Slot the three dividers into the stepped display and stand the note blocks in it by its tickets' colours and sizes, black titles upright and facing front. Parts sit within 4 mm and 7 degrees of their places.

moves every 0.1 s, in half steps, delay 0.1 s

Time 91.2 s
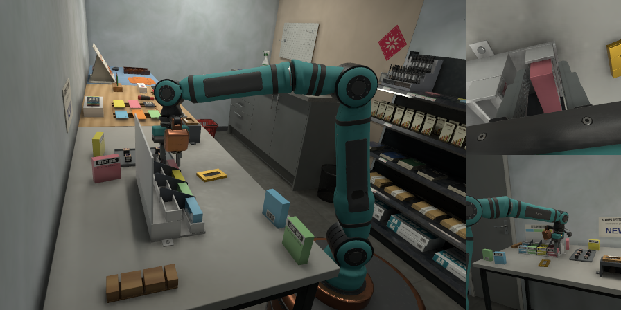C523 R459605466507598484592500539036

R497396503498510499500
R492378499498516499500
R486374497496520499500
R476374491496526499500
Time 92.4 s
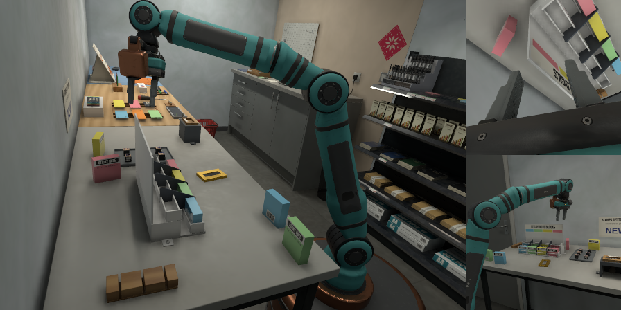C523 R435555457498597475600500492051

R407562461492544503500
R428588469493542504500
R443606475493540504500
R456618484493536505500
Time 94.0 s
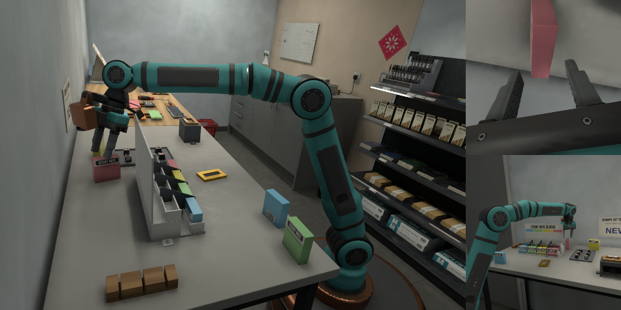C523 R411594448481594472583500444051

R503522501
hold
R503500498
hold
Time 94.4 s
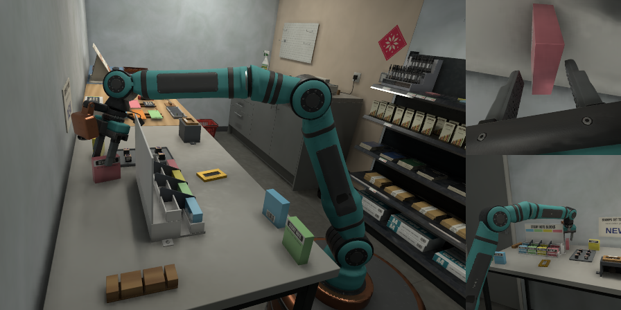C523 R411600449481594472583500445051

R502498499500500500468
R502498499
hold
hold
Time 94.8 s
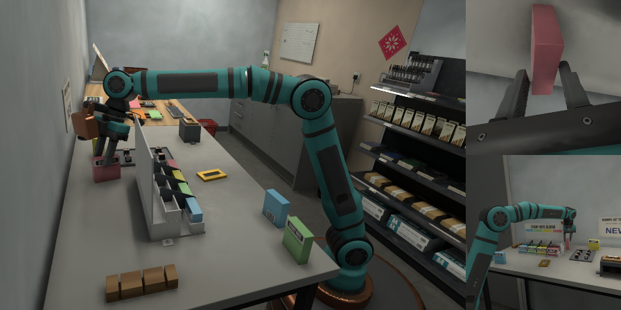C523 R411600449481594472583500445026

hold
hold
R502496499500500500495
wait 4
R504476499
R504452499501496502500
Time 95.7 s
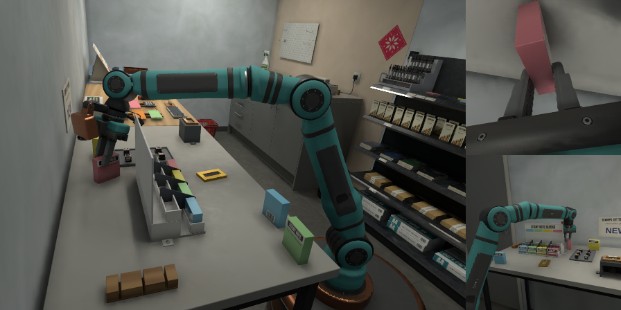C523 R411600449481594472583500445023

R506418501501490502500
R506396501501486502500
R508380505501482502500
R510374505501478502500
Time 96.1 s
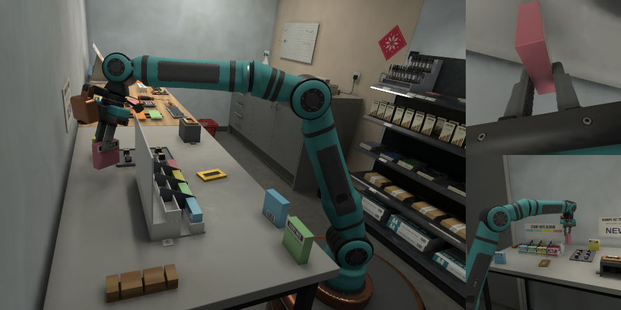C523 R411586449482594471586501450023

R517372509501476502500
R522372511501474502500
R532376516502470504500
R542380517502466504500
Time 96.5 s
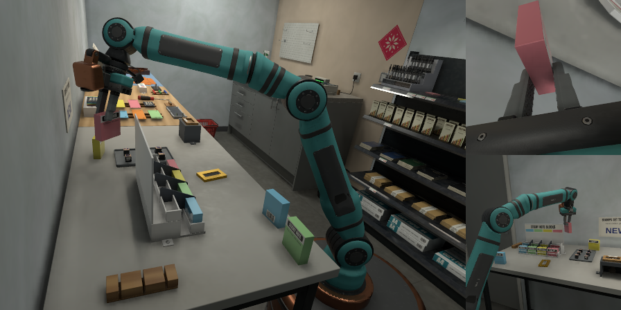C523 R414564451485594469593502463023

R558390519501462504500
R571402520501460504500
R584422523501458504500
R593442522501458504500
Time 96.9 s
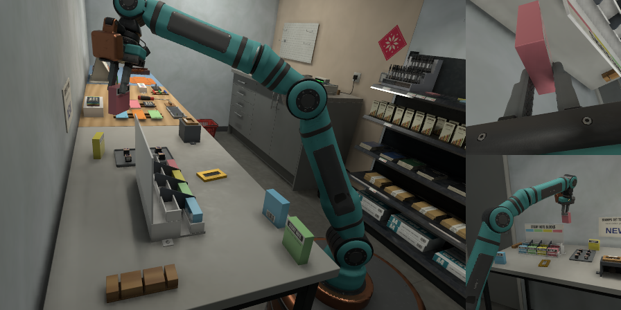C523 R424545455490594467599505486023

R598472515500456504500
R602500508500458504500
R598536497500460504500
R589566488500464504500
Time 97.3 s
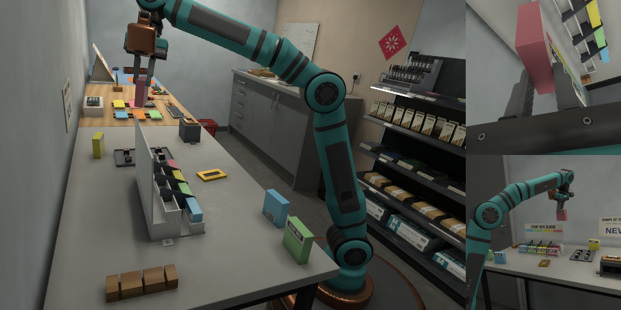C523 R441541457496594465599508512023

R568592480500468502500
R548606476500474502500
R527612476499478502500
R511608478499482502500
